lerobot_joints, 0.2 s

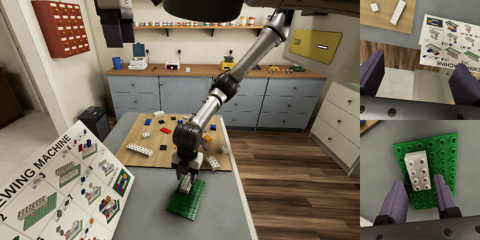R joints 39 -6 -73 65 35 -85 -7, 426 116 65, 0 0 -100, -95 31 0, 40. L joints 93 14 -78 70 88 -103 56, 612 48 501, 0 0 -100, 0 100 0, 94. Torso joints 540. Base. Camera 425 553 549, 5 -86 -50, -100 -6 0
{"right_j1.pos": 38.7, "right_j2.pos": -5.8, "right_j3.pos": -73.0, "right_j4.pos": 64.9, "right_j5.pos": 35.3, "right_j6.pos": -84.7, "right_j7.pos": -6.6, "right_grip.pos": 42, "left_j1.pos": 92.8, "left_j2.pos": 13.8, "left_j3.pos": -77.6, "left_j4.pos": 69.7, "left_j5.pos": 88.0, "left_j6.pos": -103.2, "left_j7.pos": 56.0, "left_grip.pos": 100, "t1.pos": 539.7, "forward.pos": 0.0, "left.pos": 0.0, "turn_left.pos": 0.0}

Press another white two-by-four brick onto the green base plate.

{"right_j1.pos": 38.7, "right_j2.pos": -5.8, "right_j3.pos": -73.0, "right_j4.pos": 64.9, "right_j5.pos": 35.3, "right_j6.pos": -84.7, "right_j7.pos": -6.6, "right_grip.pos": 42, "left_j1.pos": 92.8, "left_j2.pos": 13.8, "left_j3.pos": -77.6, "left_j4.pos": 69.7, "left_j5.pos": 88.0, "left_j6.pos": -103.2, "left_j7.pos": 55.9, "left_grip.pos": 100, "t1.pos": 539.7, "forward.pos": 21.2, "left.pos": -0.2, "turn_left.pos": 3.1}
